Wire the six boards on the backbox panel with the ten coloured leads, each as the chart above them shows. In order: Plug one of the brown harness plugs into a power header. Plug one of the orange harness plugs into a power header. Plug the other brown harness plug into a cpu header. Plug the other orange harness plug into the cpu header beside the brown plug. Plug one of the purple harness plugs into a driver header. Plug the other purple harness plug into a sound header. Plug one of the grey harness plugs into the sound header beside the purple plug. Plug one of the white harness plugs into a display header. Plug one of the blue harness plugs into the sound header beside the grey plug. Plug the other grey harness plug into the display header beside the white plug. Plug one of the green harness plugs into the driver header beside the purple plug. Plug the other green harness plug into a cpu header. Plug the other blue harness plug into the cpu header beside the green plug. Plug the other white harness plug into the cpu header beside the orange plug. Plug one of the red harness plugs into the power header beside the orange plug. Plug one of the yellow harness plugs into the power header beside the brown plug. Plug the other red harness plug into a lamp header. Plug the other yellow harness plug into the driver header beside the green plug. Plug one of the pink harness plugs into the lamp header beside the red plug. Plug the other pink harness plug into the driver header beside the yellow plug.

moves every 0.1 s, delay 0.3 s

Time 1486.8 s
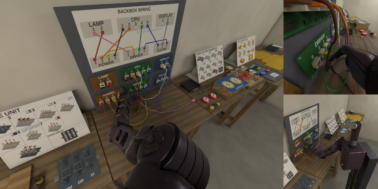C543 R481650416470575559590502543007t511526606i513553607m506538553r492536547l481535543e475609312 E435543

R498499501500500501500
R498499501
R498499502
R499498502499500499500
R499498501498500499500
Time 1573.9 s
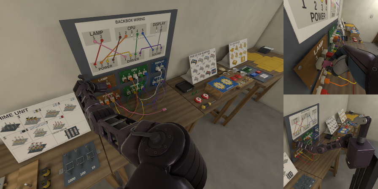C543 R429625406475577559591498542005t511528603i513553605m506538553r492536547l482535543e460595316 E435543

hold
R498503503501498499500
R499503501502496498500
R499503501
R498503502501500501500
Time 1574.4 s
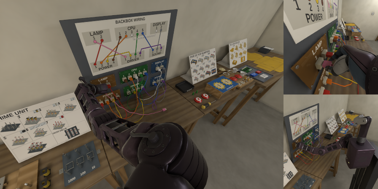C543 R429625406473573562591498542006t512528603i513553605m506538553r492536547l482535543e461597315 E435543

R497504503505501505500
R497506504508501507500
R496503505502501503500
R496497506492501496500
R496494507487500493500
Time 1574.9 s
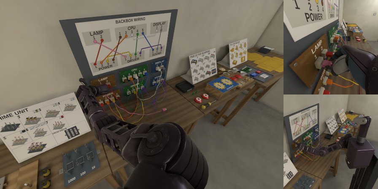C543 R430627405470569566590498544006t514527603i513553605m506538553r492536547l482535543e463601313 E435543

R495494507488500493500
R496499506497500499500
R497505504508500505500
R498508502513500508500t511534481i510461476
R497509503512500507500
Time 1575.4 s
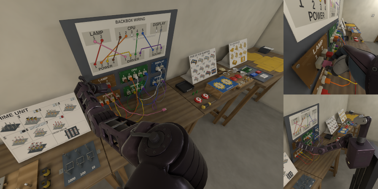C543 R429625406476579557590497543005t512528603i513553605m506538553r492536547l482535543e460593317 E435543

R496504505503499502500
R496498506492500496500
R496494508487500493500
R496494508488500493500
R497499506498500499500t505535480i509462476
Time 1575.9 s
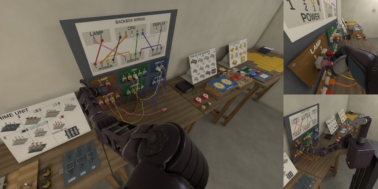C543 R429627406470569566590499543006t514527603i513553605m506538553r492536547l482535543e462597315 E435543

R497504504507500505500
R497505503507500505500
R497503503
hold
hold
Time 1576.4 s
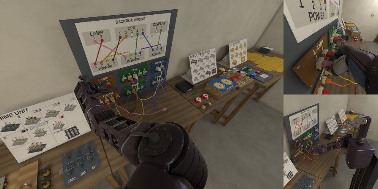C543 R429626406473574561591498542005t510528603i513554605m506538553r492536547l482535543e461595316 E435543

R496503501505500502500
R496505501508500504500
R496502502503500501500t509533482i509460476
R496499503494500496500
R495497504490500494500
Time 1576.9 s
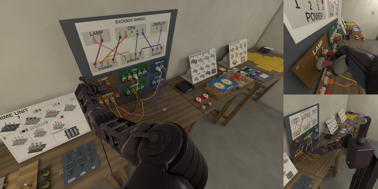C543 R429626406471570565591499541005t510529602i512555606m506538553r492536547l482535543e462598314 E435543

R495496504490500495500
R496499503498499499500t510532482i510459475
R497503502506499504500
R497506501510500506500
R497506502510500506500
